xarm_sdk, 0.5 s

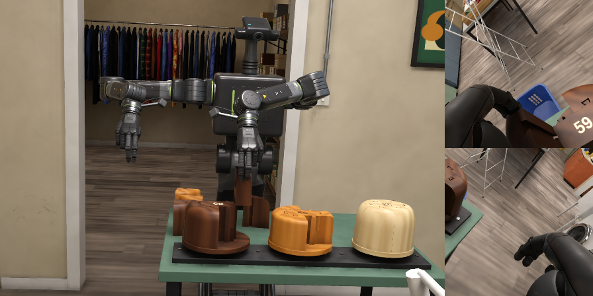R 419 -419 263, 0 0 -100, 100 0 0, 70, tips 15 4 125, 24 89 126, 7 89 125, -9 40 66, -22 39 60. L 604 -69 262, -2 3 -100, -100 -2 2, 43, tips 15 -17 124, 24 -75 125, 6 -75 125, -10 -42 56, -22 -42 51. Base. Camera 2022 -219 623, -98 6 -20, 5 100 5
right.set_servo_cartesian([419.2, -419.4, 262.8, -179.7, 0.1, 89.8])
right.set_gripper_position(617)
right.move_thumb(14.8, 4.2, 124.6)
right.move_index(24.1, 89.1, 125.6)
right.move_middle(6.8, 88.7, 125.1)
right.move_ring(-9.5, 40.2, 66.0)
right.move_little(-21.7, 38.9, 59.8)
left.set_servo_cartesian([604.1, -68.9, 261.9, 179.1, 1.6, -89.2])
left.set_gripper_position(382)
left.move_thumb(14.8, -17.0, 124.4)
left.move_index(24.2, -75.1, 125.2)
left.move_middle(6.3, -75.2, 125.1)
left.move_ring(-10.0, -42.3, 55.9)
left.move_little(-22.0, -42.2, 50.9)
base.move(0.0, 0.0, 0.0)

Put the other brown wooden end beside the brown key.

right.set_servo_cartesian([418.9, -419.6, 262.7, -179.8, 0.0, 89.8])
right.set_gripper_position(618)
right.move_thumb(14.8, 4.5, 124.6)
right.move_index(24.1, 88.9, 125.7)
right.move_ring(-9.6, 39.5, 65.4)
right.move_little(-21.5, 38.9, 59.9)
left.set_servo_cartesian([604.6, -68.1, 253.9, 179.2, 1.6, -89.1])
left.set_gripper_position(255)
left.move_thumb(19.8, -61.0, 108.4)
left.move_index(21.7, -51.8, 118.5)
left.move_middle(5.4, -52.7, 117.1)
left.move_ring(-10.1, -42.9, 55.8)
left.move_little(-21.6, -42.2, 50.7)
base.move(0.1, -0.1, 0.0)
